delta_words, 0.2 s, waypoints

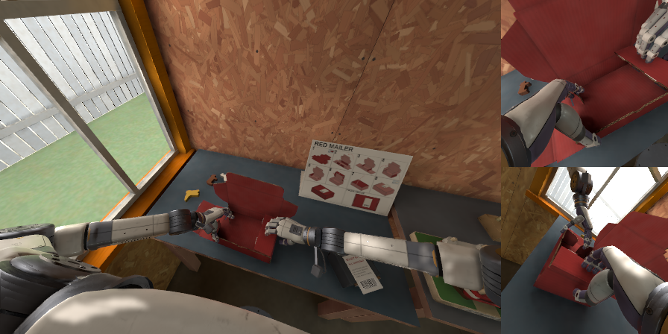R 97 668 261, -36 91 18, -82 -41 40, 48, tips 15 15 124, 21 79 125, 4 77 124, -12 79 122, -27 81 109. L -110 691 310, 32 94 -15, -43 0 -90, 96, tips 15 10 123, 21 -105 125, 5 -110 125, -13 -106 122, -28 -104 103. Camera 749, 0 72 70, 100 0 0

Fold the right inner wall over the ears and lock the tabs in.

R left 2 down 12 away 3 tipnear 5 tipright 10 open 1t501500500i500501500m500502501r500500500l500500500 L right 1 down 4 near 2 tipnear 2 tipright 1 close 8t500497501i500500500m489514501r519502498l500499499
